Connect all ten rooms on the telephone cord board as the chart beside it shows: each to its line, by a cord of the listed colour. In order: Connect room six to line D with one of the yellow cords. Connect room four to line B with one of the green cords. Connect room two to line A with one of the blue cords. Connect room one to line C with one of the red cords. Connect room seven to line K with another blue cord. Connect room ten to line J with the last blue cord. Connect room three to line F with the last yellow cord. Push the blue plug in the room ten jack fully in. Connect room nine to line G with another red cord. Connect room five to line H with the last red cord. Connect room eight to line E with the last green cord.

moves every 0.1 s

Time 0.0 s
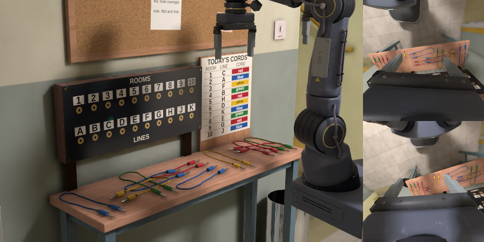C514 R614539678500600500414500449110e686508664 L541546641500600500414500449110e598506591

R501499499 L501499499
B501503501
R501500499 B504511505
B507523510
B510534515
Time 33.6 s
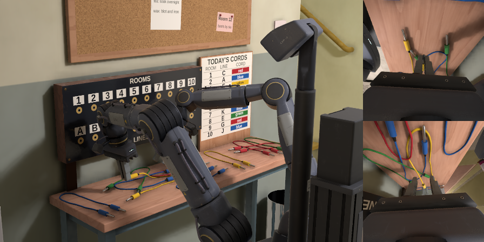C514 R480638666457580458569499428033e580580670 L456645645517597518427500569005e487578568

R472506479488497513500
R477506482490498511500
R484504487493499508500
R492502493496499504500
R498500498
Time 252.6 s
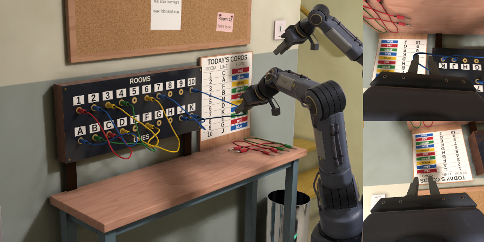C514 R598558770448566554428500431026e686571730 L555606721453563561420499440024e603572609

R502531492495501496500 L507504474490498491500
R504543489493502494500 L507504470489496490500
R503551487492502493500 L506504469489495490500
R504553487491501493500 L506505469488496490500
R504553486491501492500 L507504475490497491500
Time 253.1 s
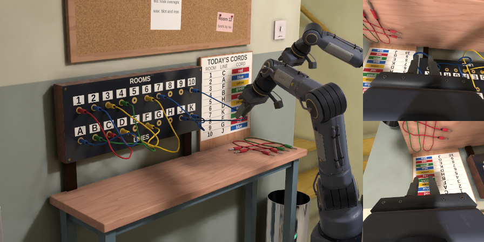C514 R598584764458578546426499433026e694571731 L553607705457579544429500430025e603573606

R505553486491502492500 L509504486
R504552486491502493500
R504553486491501493500
R505551486492501493500
R504553485491501492500
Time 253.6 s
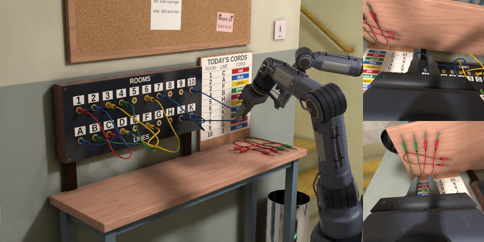C514 R599614756471590533424499435026e695571732 L553607703457580542430500429025e603574605

R504553485491502492500
R504553486491502492500
R504546487492501494500
R503535490494501495500
R503521494
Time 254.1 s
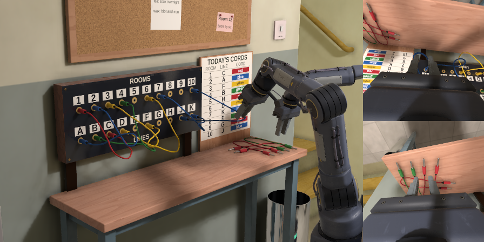C514 R600638750484596521422500437026e689573735 L553607703457580542430500429025e603574605

R502508497498500499500
hold
hold
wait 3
R502499501
hold
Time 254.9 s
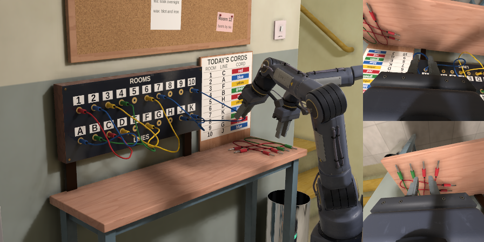C514 R601639750484597520422500437026e688573735 L553607703457580542430500429025e603574605

hold
hold
R502513498 L516493492
R502528497501501500500 L522482486
R503531497 L526478483
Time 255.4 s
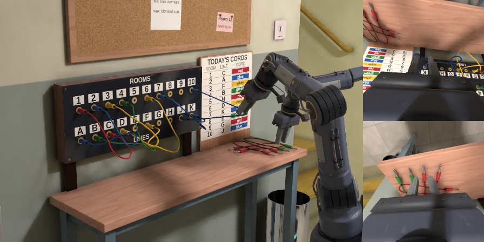C514 R601647749484597521421500438026e687573735 L554602700456580542431500428024e603575603

R503526497500501501500 L528479484
R503521498e494504507 L527484488
R504515499500500500474 L527492494
R503498499 L504498499500500500500
R502492499500500501500 L504498498500500500500
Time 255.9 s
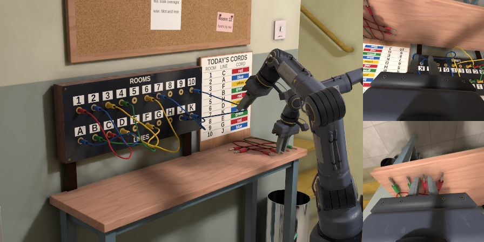C514 R601653749484597521421500438015e686574737 L553598698450577540434497425026e602575601

hold
hold
hold
R502499500500500500525 L511497499
L507497502
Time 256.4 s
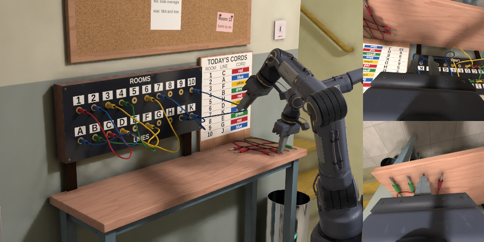C514 R601653749484597520421500439000e686574737 L553598698451577540434497425025e603575601

L502496504500504497500
L496494507500505497500
L490492508500505497500
L489487508500504497500
L492481507500504498500
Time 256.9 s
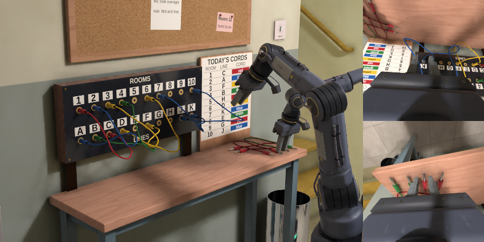C514 R601653749484597521421500439025e686574737 L549593701457579543429499430027e603573607

L495476505500504498500
L496475504500503498500
L497479504500502499500
L498485503501502500500
L499492501
